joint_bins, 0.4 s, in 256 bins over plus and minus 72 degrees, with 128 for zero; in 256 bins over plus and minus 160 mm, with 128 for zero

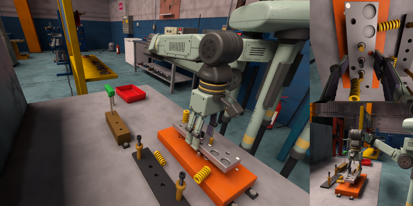R joints -4 109 -75 116 -67 94 -2, 390 377 81, 0 1 -100, 81 58 0, 56. Torso joints 601. Base. Camera 497 738 364, 8 -89 -45, -99 -10 3

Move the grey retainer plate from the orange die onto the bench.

128 128 128 128 128 128 128 98 128 128 128 128
